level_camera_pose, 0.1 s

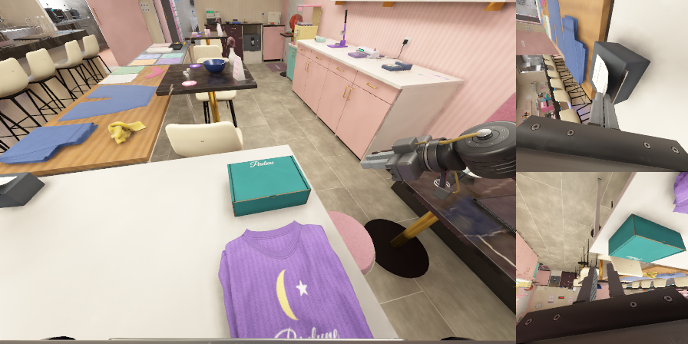R 307 316 357, -40 67 63, -72 19 -66, 18. L -926 429 342, -40 56 73, 7 81 -58, 0. Base. Head 0 45. Camera 544, 0 71 71, 100 0 0
R577579339460567563428519434018 L269607335460556573507581442000 B500500500 E500500

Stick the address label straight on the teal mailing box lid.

L268607336460557572507580440000
